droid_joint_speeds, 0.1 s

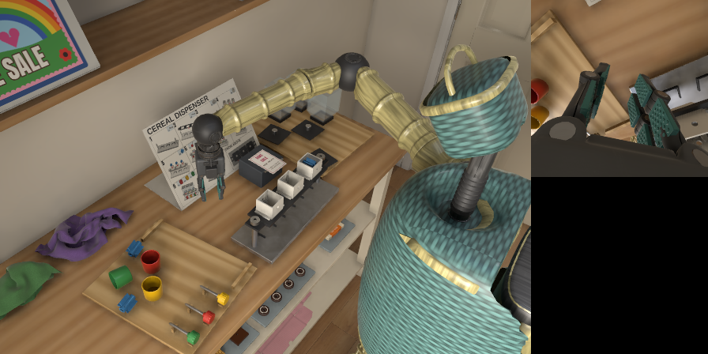R joints 98 30 81 102 96 84 113, 725 -13 170, 0 0 -100, -68 -74 0, 38. Torso joints 693. Base. Camera -26 795 1229, 42 -61 -67, -81 -59 3

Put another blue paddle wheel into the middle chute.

[-0.05, -0.47, -0.05, -0.50, 0.01, -0.06, 0.45, 0.66, -0.003, 0.000, 0.000, 0.00]
